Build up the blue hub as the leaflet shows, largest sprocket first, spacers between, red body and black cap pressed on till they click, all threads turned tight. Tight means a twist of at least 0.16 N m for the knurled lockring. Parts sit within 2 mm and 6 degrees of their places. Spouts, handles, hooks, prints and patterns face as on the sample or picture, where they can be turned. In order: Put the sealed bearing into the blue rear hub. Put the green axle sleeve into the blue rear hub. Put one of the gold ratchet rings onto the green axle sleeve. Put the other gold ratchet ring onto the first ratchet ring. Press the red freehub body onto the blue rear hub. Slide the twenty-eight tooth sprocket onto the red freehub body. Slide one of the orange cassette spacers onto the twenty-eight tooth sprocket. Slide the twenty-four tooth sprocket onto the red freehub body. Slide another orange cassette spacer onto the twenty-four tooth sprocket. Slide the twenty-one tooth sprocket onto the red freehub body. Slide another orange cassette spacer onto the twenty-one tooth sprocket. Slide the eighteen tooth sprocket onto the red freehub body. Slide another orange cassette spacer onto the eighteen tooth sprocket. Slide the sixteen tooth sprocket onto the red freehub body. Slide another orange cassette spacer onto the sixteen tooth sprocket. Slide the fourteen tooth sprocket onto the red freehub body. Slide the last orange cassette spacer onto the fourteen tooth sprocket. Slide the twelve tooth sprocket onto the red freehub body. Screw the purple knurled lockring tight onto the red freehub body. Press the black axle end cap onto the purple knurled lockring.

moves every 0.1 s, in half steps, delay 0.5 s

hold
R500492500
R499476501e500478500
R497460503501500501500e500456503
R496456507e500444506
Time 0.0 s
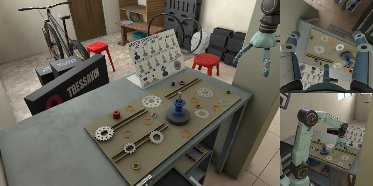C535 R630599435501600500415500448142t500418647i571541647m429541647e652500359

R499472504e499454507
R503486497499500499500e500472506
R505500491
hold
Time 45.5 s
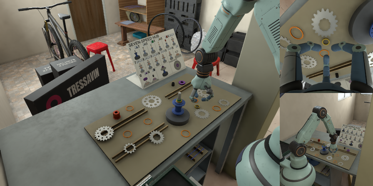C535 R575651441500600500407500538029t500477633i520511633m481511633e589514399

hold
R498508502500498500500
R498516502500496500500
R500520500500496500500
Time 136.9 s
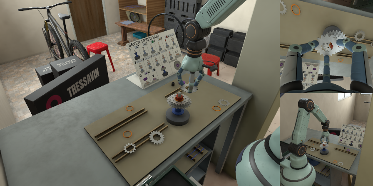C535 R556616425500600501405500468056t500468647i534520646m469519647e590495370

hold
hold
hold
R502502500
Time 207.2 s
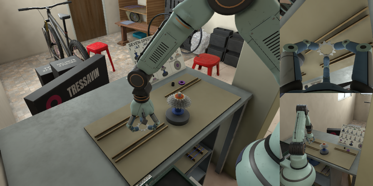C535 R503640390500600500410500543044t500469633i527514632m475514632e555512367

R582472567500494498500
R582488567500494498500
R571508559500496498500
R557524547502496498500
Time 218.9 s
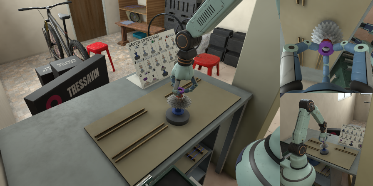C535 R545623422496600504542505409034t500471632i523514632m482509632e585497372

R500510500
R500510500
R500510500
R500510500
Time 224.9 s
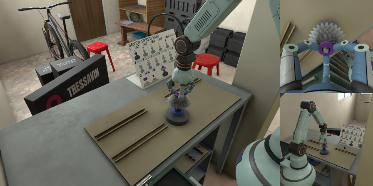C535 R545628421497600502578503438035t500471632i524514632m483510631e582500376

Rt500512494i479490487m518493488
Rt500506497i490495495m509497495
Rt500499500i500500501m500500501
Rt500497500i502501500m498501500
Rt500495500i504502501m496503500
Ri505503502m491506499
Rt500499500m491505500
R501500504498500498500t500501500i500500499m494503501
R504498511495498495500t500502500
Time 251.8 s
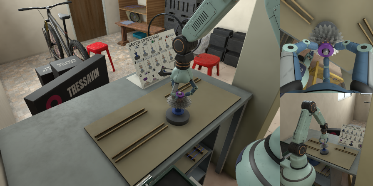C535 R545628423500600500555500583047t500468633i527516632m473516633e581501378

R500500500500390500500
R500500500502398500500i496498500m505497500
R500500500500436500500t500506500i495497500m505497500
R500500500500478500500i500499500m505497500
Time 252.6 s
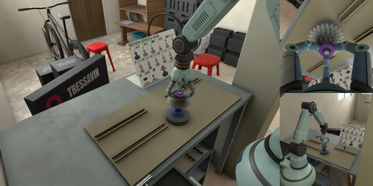C535 R545628423500600500416500554038t500472633i524515633m478513633e581501377

R502500498500504500500
R502502498500524500500
R500506498500544500500t500511494i483489490m515490490
R500510498500552500500t500513493i481489488m517489488
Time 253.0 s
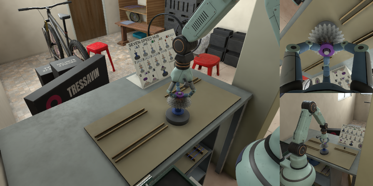C535 R545629423500600500413500550035t500474632i523514632m480512632e581501378

R500510498500556500500t500514492i480488486m519488486
R500508498500556500500t500515491i479487485
R500508498498556500500t500515492
R500508498498556500500
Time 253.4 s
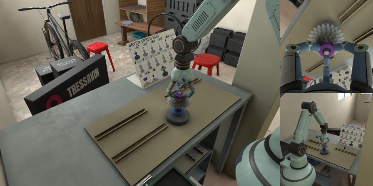C535 R545629424500600500420500560035t500475632i523514632m480512632e581501378

R500508498500556500500
R500508498500556500500
R498510498500556500500
R498508498500556500500i478489485m518487486
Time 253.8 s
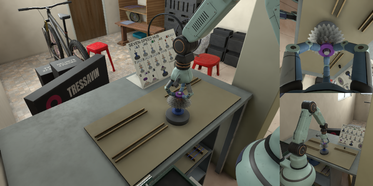C535 R546629423500600500446500584035t500474632i523514632m480512632e581501378

R498508500498554500500
R498508500498542500500
R498500502502488500500i476492486m516484487
hold
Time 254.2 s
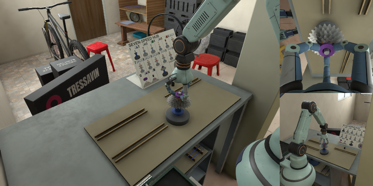C535 R546629423500600500489500599035t500475632i524513632m481513632e581501378

Rt500515491i475492485m516484487
hold
hold
Rt500510494i484494491m512490491
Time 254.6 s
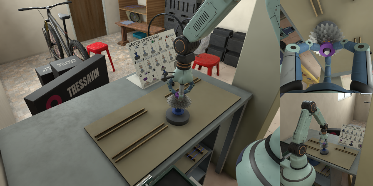C535 R546629423500600499519501598035t500474632i526511632m483516631e581501378

Rt500503499i496498499m503497499
Rt500498500i501501500m499501500
Rt500496500i503502500m497502500
Rt500494500i505503501m493504500
Rt500495500i504503501m492503500
Rt500498500i501501500m495501500
hold
R500496498t500501500i499500499
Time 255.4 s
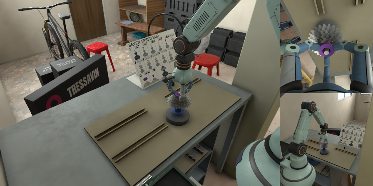C535 R546629423500600501507499600036t500473633i524513633m481514632e582501377

R500486498m500499500
R502472502500498500500t500508500i493497500m507495500
R501460513500492500500t500511500i490495500m509494500
R502462529498484500500i494497500m506496500
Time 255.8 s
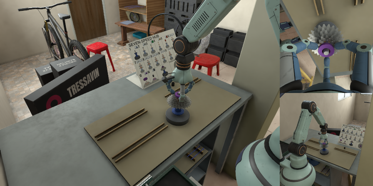C535 R546629423499600501508499600048t500468632i528516633m474517632e581501377

R503490552498474500500i495497500m504498500
R505518571500466498500t500500499i497498498m503499499
R505528579500462498500t500498500i499499500m501500500
R506528577502462500500t500501499i496497498m504497498
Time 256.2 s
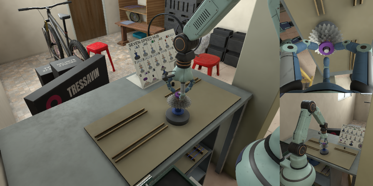C535 R546626423499600501507499600044t500470633i526515633m474515632e583500376

R506530575502464500500t500500501i500500501m500499501
R507530573502464500500t500503499i496498498m504498498
R506530575500462500500t500501501i501501501m499501501
R506530575502462500500
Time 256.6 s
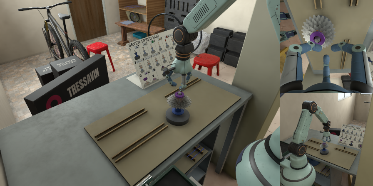C535 R546622431499600500493500600027t500479632i519511633m481511632e583502380

R506530575502462500500
R507530573502462500500
R507530573502462500500
R506530575502462500500
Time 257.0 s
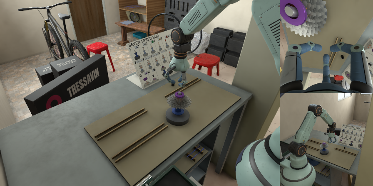C535 R548629450500600500462500592023t500479632i516509632m483509632e581511392

R504530575502462500500
R504530575500462498500
R506530575502464498500
R505532571502466500500
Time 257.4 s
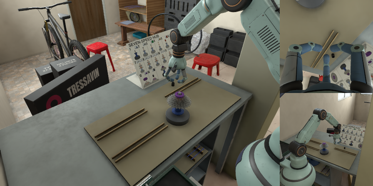C535 R549636466500600499437500578024t500480633i517510632m483510632e580522403

R506538559502468500500
R503542544502476500500
R501538525502488500500
R500528510
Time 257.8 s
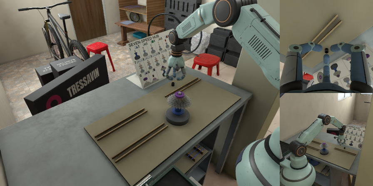C535 R551642483500600499417501556024t500480633i517510632m483510632e579537413

R500514502
hold
hold
R500508500
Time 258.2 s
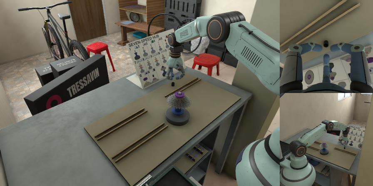C535 R552650496500600499407501536024t500480633i517510632m483510632e580554421

R500516500
R500520502
R500520502
R500520500
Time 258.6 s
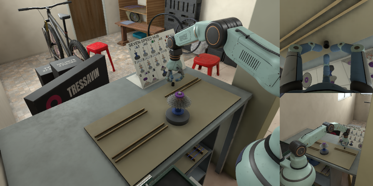C535 R552654497500600500406500534024t500480633i517510632m483510632e580557422

R500514500
R500508500
hold
hold
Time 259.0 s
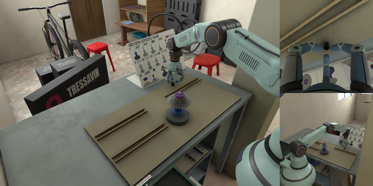C535 R552656497500600500406500535024t500480633i517510632m483510632e579559422

Rt500505500i496497500m504497500
hold
Rt500505500i496497500m504497500
Rt500499500i500500499m504498500
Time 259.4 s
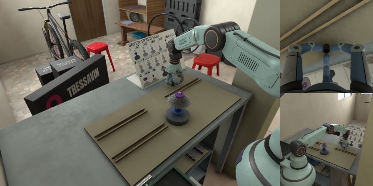C535 R552660497500600500406500535024t500480633i517510632m483510632e579561423

Rt500504497i494497496m505497496
Rt500512491i483490487m515491487
Rt500516488i480488483m519490483
Rt500515490i481488484m518491485
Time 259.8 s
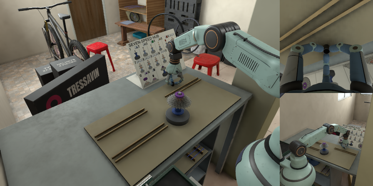C535 R552660497500600500406500535018t500483633i515509633m485508633e579561423

hold
hold
R500492500
R500480498
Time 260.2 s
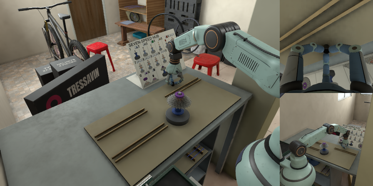C535 R552660497500600500406500535014t500484632i513508632m487506631e579561423

R500462490
R497450475
R495446448
R493448421
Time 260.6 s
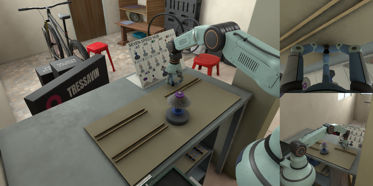C535 R552660497500600500406500535014t500485632i513509632m487507632e579561423

R494448407t500515489i481486483m520490484
R494450405498502500500t500517487i479485480m522489481
R492450404t500519484i477484476m524488477
R492450404t500520484i476483475m525488476
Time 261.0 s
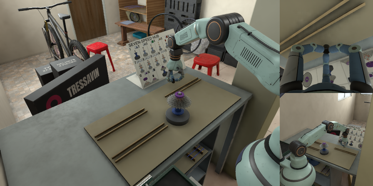C535 R552651493500600500406500535014t500485632i513509632m487507632e579553421

R492450404
R492452404498500502500
R492452406
R492450406
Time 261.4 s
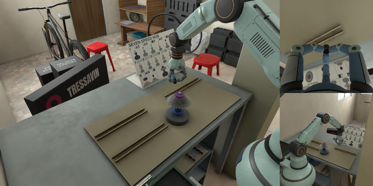C535 R550640473500600501406500535014t500485632i512509632m487506632e579530409

R492450404496500499500
R492452406
R491462412
R492474423
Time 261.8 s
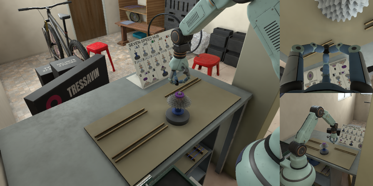C535 R548630453499600501406499535014t500485632i512509632m487506632e580513395

R495494450
R498512479i477482475m526488476
R499514496t500519485i478482477m524489478
R500506500t500515488i482484482m521491483
